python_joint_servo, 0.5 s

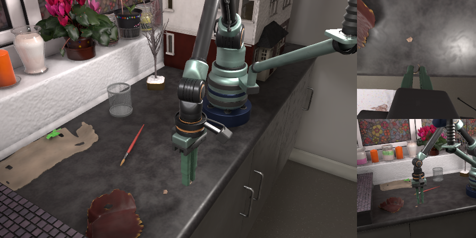R joints -58 33 104 43 107, 229 361 63, 1 1 -100, -76 -65 -1, 12. Camera 380 912 584, -19 -83 -53, -98 22 0
arm.servo_j([-1.005, 0.572, 1.813, 0.744, 1.868])
arm.gripper.move(0.012)

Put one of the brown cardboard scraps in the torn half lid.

arm.servo_j([-0.843, 0.804, 1.320, 1.002, 2.090])
arm.gripper.move(0.011)
